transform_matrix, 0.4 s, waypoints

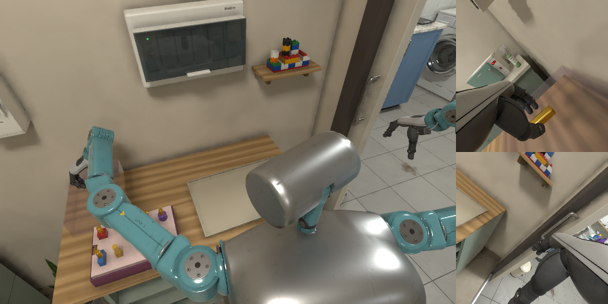R 398 -463 256, 0 0 -100, 100 0 0, 96, tips 15 -12 123, 21 106 124, 4 106 125. L 595 619 116, 0 0 -100, 15 -99 0, 30, tips 15 -24 125, 24 -69 126, 6 -70 125. Base. Camera -146 208 826, 74 -12 -66, -19 -98 -3
right matrix: 0.000 1.000 0.001 0.398 1.000 0.000 0.000 -0.463 0.000 0.001 -1.000 0.256; gripper: 0.096; thumb: 0.015 -0.012 0.123; index: 0.021 0.106 0.124; middle: 0.004 0.106 0.125
left matrix: 0.988 0.151 0.000 0.595 0.151 -0.988 0.002 0.619 0.000 -0.002 -1.000 0.116; gripper: 0.030; thumb: 0.015 -0.024 0.125; index: 0.024 -0.069 0.126; middle: 0.006 -0.070 0.125
base: 0.000 0.000 0.000

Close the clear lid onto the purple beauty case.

right matrix: 0.000 1.000 0.001 0.398 1.000 0.000 0.000 -0.463 0.000 0.001 -1.000 0.255
left matrix: 0.989 0.150 0.000 0.595 0.150 -0.989 0.001 0.619 0.000 -0.001 -1.000 0.100; gripper: 0.029; thumb: 0.015 -0.025 0.125; middle: 0.006 -0.069 0.125
